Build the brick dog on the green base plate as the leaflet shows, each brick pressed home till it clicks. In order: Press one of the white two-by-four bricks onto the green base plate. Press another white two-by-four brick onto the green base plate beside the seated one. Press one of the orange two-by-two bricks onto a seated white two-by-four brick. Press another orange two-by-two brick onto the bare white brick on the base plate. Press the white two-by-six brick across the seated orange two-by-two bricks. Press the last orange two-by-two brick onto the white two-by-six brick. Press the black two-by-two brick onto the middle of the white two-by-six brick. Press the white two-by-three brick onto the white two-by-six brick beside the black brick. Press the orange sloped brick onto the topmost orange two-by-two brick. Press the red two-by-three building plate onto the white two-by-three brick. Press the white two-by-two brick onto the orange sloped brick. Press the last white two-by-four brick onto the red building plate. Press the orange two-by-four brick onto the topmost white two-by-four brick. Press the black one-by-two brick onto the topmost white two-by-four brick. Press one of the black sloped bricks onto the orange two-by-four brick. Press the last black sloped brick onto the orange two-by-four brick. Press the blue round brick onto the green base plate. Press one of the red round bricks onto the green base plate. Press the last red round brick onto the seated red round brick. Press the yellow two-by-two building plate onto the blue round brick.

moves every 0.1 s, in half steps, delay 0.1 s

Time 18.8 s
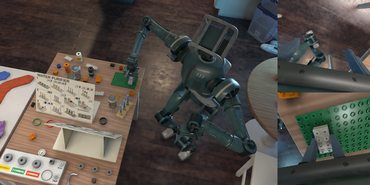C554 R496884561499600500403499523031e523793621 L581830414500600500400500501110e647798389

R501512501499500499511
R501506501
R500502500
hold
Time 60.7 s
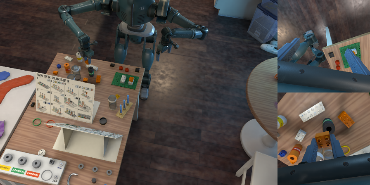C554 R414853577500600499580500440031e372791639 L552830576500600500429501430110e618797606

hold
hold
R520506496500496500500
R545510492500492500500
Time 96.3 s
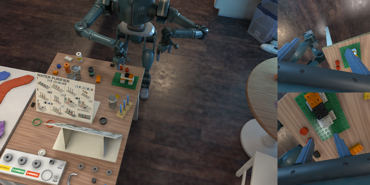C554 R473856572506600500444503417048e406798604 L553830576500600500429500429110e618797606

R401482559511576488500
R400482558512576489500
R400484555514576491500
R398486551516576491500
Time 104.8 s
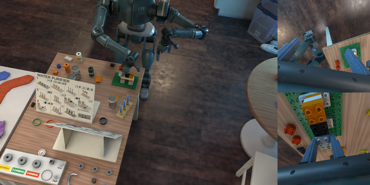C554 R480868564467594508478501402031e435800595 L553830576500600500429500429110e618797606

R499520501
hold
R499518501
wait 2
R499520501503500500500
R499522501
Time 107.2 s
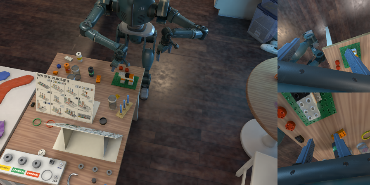C554 R460856567472596508458495410048e415793599 L553830576500600500429500429110e618797606

R368490522488542492500
R368490522488544492500
R368490522488542492500e404488589
R368490522488542492500
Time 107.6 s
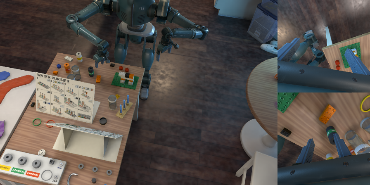C554 R432854572480598506431490428048e390792615 L553830576500600500429500429110e618797606

R368490522491544492500
R368490519491544492500
R368492516491544492500
R367494510491544492500
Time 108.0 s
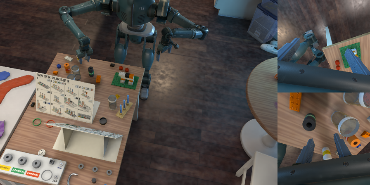C554 R404852576487599504412490454048e374790635 L553830576500600500429500429110e618797606

R367498502493544493500
R368510495495544493500
R371524492495542493500e493500520
R369534496495540493500
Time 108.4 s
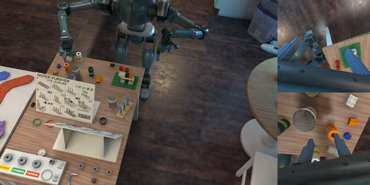C554 R377852576494600502401495485048e368791648 L553830576500600500429500429110e618797606

R373542501495536493500
R388564505497532495500
R409582502497524497500
R445584499499514499500
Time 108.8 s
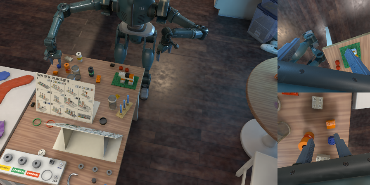C554 R352863577500600501401500510048e368794649 L553830576500600500429500429110e618797606

R477572496
R498542496
hold
R501502499
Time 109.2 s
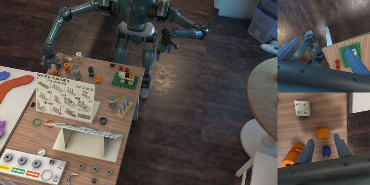C554 R347875577500600500401500514048e370799645 L553830576500600500429500429110e618797606

hold
hold
R503518500
R504538501
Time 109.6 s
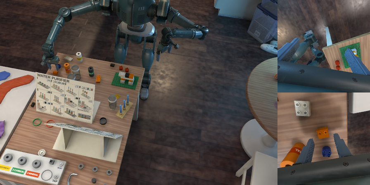C554 R347876577500600500401500514048e371799644 L553830576500600500429500429110e618797606

R503550503
R501546501
R500528500
hold
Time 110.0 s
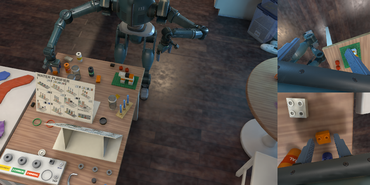C554 R347885577500600500401500514048e372803643 L553830576500600500429500429110e618797606

hold
R499500501
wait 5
R500502500500500500460
R500500500500500500460
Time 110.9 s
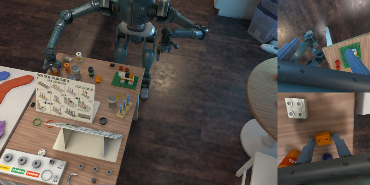C554 R347886577500600500401500514048e372804642 L553830576500600500429500429110e618797606

R500500500500500500460
R500500500500500500465
hold
hold
R500500500
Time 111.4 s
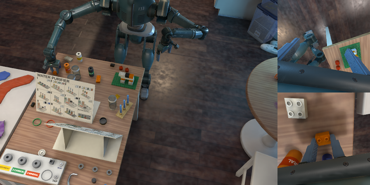C554 R347886577500600500401500514031e372804642 L553830576500600500429500429110e618797606

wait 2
R500476500
R503450500
R519418503500496500500
R540402506500488500500
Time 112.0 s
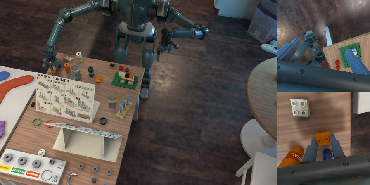C554 R348879577500600500401500514031e371802644 L553830576500600500429500429110e618797606

R567400509500480500500
R588412512501472499500
R605424511501468499500
R612436509501466499500e495476512
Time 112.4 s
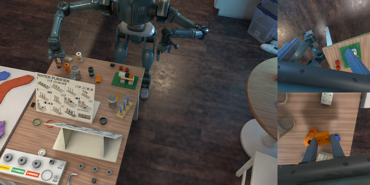C554 R360861579499600500400499501031e367794652 L553830576500600500429500429110e618797606

R619448505501464499500
R625460499501462499500
R628472491501460499500
R630482487501460499500
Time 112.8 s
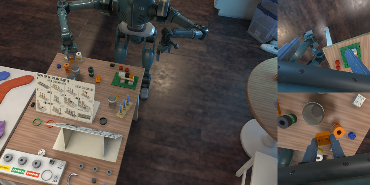C554 R387848579499600500404499471031e367790653 L553830576500600500429500429110e618797606

R629492481501462499500
R629500479500462500500e530496425
R629504476500460500500e539496420
R629504476500460500500e546496415
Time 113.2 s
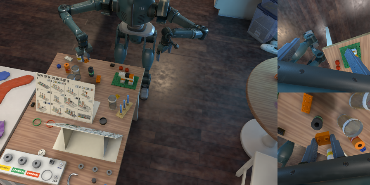C554 R414847575499600500416499446031e372790639 L553830576500600500429500429110e618797606

R627506474501462499500
R627506474500462500500
R627508474499462499500
R628510477499462499500
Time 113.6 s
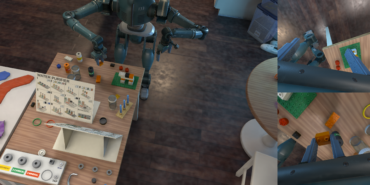C554 R441848570499600500435500424031e384790621 L553830576500600500429500429110e618797606

R628510477500464500500
R628512477500466500500
R628516477500466500500
R625520477499468499500
